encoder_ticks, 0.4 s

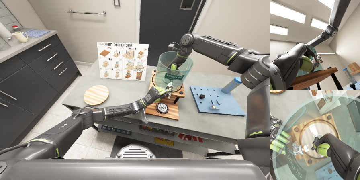R joints 95 39 -98 70 106 -91 10, 495 -239 194, -68 -11 -73, 66 36 -66, 0, tips 37 81 90, 21 53 125, 7 44 74, -10 40 66, -21 39 60. L joints 44 10 -89 75 47 54 -1, 414 -195 175, 33 -94 0, 1 0 -100, 5, tips 16 -34 123, 15 -63 125, 7 -46 62, -11 -43 55, -22 -41 50. Torso joints 457. Base. Head 0 52. Camera 99 -1 599, 62 0 -78, 0 -100 0
3134,2486,932,2842,3258,1018,2167,0,37,81,90,21,53,125,7,44,74,-10,40,66,-21,39,60,2551,2157,1039,2899,2580,2658,2036,5,16,-34,123,15,-63,125,7,-46,62,-11,-43,55,-22,-41,50,457,0,0,2048,2048,2634

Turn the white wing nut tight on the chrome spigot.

3134,2509,933,2882,3255,1023,2185,0,36,83,87,20,51,124,7,44,74,-10,40,66,-21,39,60,2552,2156,1039,2898,2581,2656,2038,0,19,-71,105,25,-18,97,6,-46,61,-11,-43,55,-22,-42,50,457,0,0,2048,2048,2633
